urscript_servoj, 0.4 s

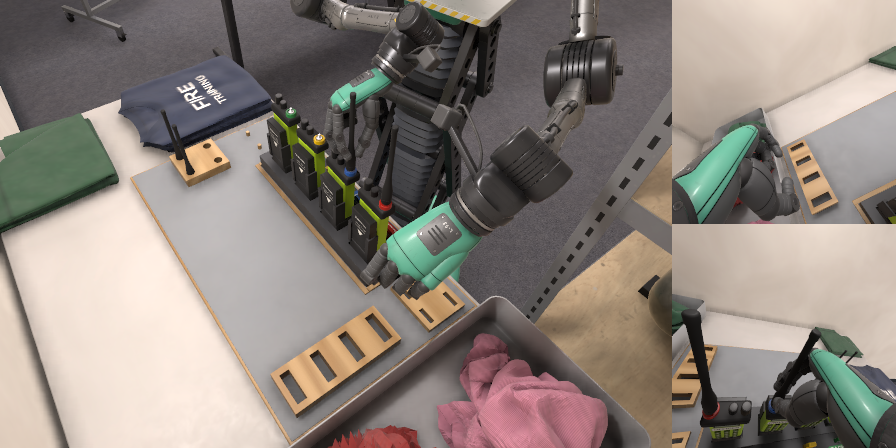R joints 31 -2 -66 96 -20 -105 106, 418 95 247, 29 19 -94, 75 -66 10, 8, tips 14 34 124, 23 55 125, 7 58 126, -10 43 56, -22 42 51. L joints 34 27 -4 74 50 -76 -13, 584 294 272, -7 -26 -96, -96 27 0, 18, tips 17 -24 107, 17 -70 108, 6 -43 74, -10 -40 66, -22 -39 60. Torso joints 455. Base. Camera 888 441 786, -48 -39 -79, -63 78 0
servoj([0.5357, -0.0313, -1.1596, 1.6750, -0.3419, -1.8297, 1.8439]) # right
rq_move(234) # right
set_thumb([0.014, 0.034, 0.124]) # right
set_index([0.023, 0.055, 0.125]) # right
set_middle([0.007, 0.058, 0.126]) # right
set_ring([-0.010, 0.043, 0.056]) # right
set_little([-0.022, 0.042, 0.051]) # right
servoj([0.5986, 0.4672, -0.0708, 1.2853, 0.8732, -1.3278, -0.2327]) # left
rq_move(207) # left
set_thumb([0.017, -0.024, 0.107]) # left
set_index([0.017, -0.070, 0.108]) # left
set_middle([0.006, -0.043, 0.074]) # left
set_ring([-0.010, -0.040, 0.066]) # left
set_little([-0.022, -0.039, 0.060]) # left
set_torso([0.455])
set_base([0.000, 0.000, 0.0000])

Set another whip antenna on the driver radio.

servoj([0.5352, -0.0312, -1.1600, 1.6723, -0.3423, -1.8269, 1.8458]) # right
rq_move(220) # right
set_thumb([0.014, 0.031, 0.124]) # right
set_index([0.024, 0.059, 0.125]) # right
set_middle([0.007, 0.061, 0.127]) # right
set_ring([-0.010, 0.043, 0.055]) # right
set_little([-0.021, 0.041, 0.051]) # right
servoj([0.5991, 0.4671, -0.0708, 1.2845, 0.8732, -1.3277, -0.2332]) # left
rq_move(206) # left
set_thumb([0.017, -0.023, 0.107]) # left
set_index([0.017, -0.070, 0.107]) # left
set_ring([-0.010, -0.040, 0.065]) # left
set_little([-0.021, -0.039, 0.059]) # left
set_base([0.000, 0.000, 0.0004])
